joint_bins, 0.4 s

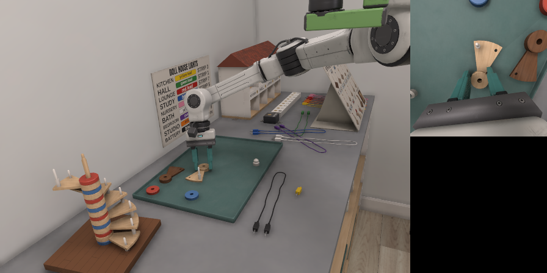R joints 47 79 -110 62 -78 70 -106, 866 -86 28, -10 19 -98, 88 47 0, 38. Torso joints 405. Base. Camera 351 672 509, 51 -77 -38, -85 -51 -10

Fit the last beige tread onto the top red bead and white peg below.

132 150 138 153 136 140 153 82 128 128 128 128
